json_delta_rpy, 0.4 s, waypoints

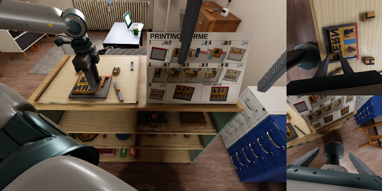R 358 43 333, 0 0 -100, 0 -100 0, 128. L 363 474 69, 0 0 -100, 83 55 0, 43. Base. Camera 119 47 471, 56 38 -73, 56 -83 0

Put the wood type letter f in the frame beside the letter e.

{"right": {"position": {"x": 0.5, "y": -0.1, "z": -0.1}, "rotation": {"roll": 0.0, "pitch": 0.1, "yaw": 0.0}}, "left": {"position": {"x": 0.4, "y": 0.2, "z": -4.5}, "rotation": {"roll": -0.2, "pitch": -0.1, "yaw": -0.2}, "grip": 0.31}, "base": {"forward": 0.0, "left": -0.2, "turn_left": 0.0}}
